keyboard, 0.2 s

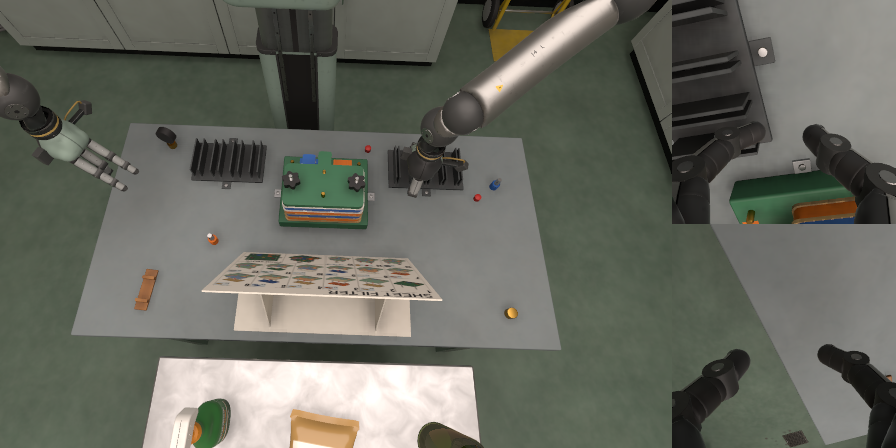R -542 752 432, 0 100 0, 94 0 -35, 51, tips 0 -35 145, 23 102 129, 0 33 147, -23 102 130. L 219 827 442, 0 100 0, -28 0 -96, 27, tips 0 24 145, 23 -103 129, 0 -22 146, -23 -103 129. Base. Camera 906, 2 93 37, 100 -3 0

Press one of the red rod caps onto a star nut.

R> x1
